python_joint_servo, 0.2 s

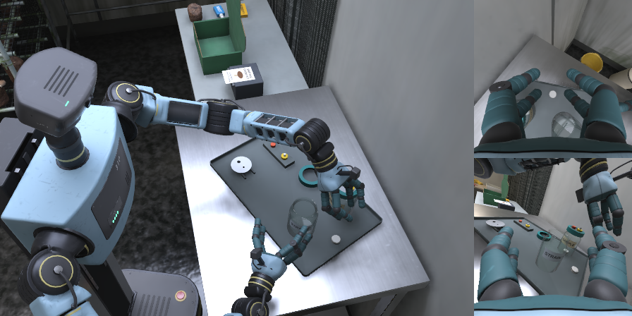R joints 54 41 -80 93 8 28 120, 513 34 140, 27 96 6, 89 -27 36, 112, tips 19 -66 131, 19 66 131, -19 66 131, -19 -66 131. L joints 61 22 -41 77 -126 74 -92, 676 95 177, 53 -40 -75, -60 -80 1, 38, tips 19 27 131, 19 -27 131, -19 -27 131, -19 26 131. Torso joints 750. Base. Camera 482 -522 1118, -9 62 -78, 99 13 -1
right.servo_j([0.937, 0.721, -1.404, 1.624, 0.145, 0.480, 2.099])
right.gripper.move(0.112)
right.move_thumb(0.019, -0.066, 0.131)
right.move_index(0.019, 0.066, 0.131)
right.move_middle(-0.019, 0.066, 0.131)
right.move_ring(-0.019, -0.066, 0.131)
left.servo_j([1.064, 0.385, -0.712, 1.341, -2.205, 1.283, -1.614])
left.gripper.move(0.038)
left.move_thumb(0.019, 0.027, 0.131)
left.move_index(0.019, -0.027, 0.131)
left.move_middle(-0.019, -0.027, 0.131)
left.move_ring(-0.019, 0.026, 0.131)
torso.move(0.750)
base.move(0.000, 0.000, 0.000)

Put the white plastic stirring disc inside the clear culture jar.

right.servo_j([1.067, 0.640, -1.583, 1.531, 0.203, 0.340, 2.377])
left.servo_j([1.065, 0.365, -0.734, 1.309, -2.233, 1.271, -1.594])
left.move_ring(-0.019, 0.027, 0.131)
